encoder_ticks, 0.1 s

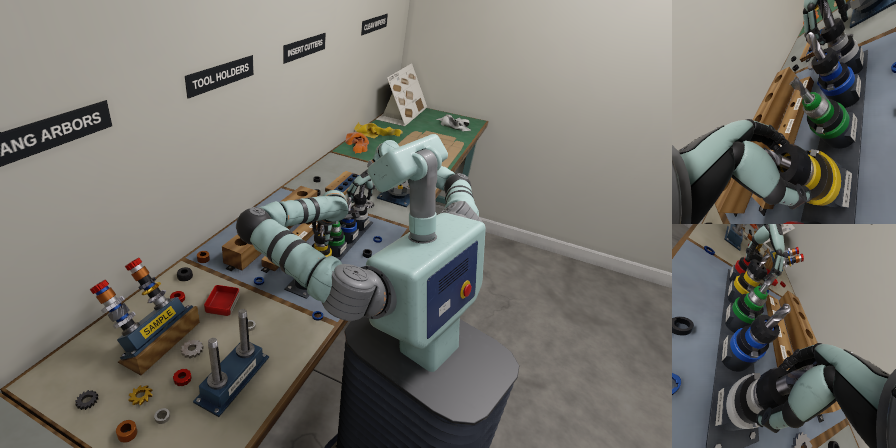R joints 53 74 -28 81 134 -90 -23, 553 -364 131, 0 0 -100, 46 89 0, 53, tips 12 6 105, 20 72 105, 5 72 105. L joints 106 32 -83 109 84 -89 113, 471 -72 130, -1 0 -100, -94 33 0, 53, tips 12 -6 104, 21 -72 105, 6 -72 105. Torso joints 189. Base. Camera -392 842 1002, 55 -63 -55, -72 -69 6
2654,2890,1728,2973,3568,1025,1791,53,12,6,105,20,72,105,5,72,105,3250,2417,1107,3287,3000,1037,3336,53,12,-6,104,21,-72,105,6,-72,105,189,0,0,2048

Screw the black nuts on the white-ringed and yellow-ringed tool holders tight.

2754,2813,1685,2815,3728,761,1623,53,12,6,105,20,72,105,5,73,105,3345,2336,1037,3221,3155,882,3686,54,12,-6,104,21,-73,105,6,-72,105,189,0,0,2048
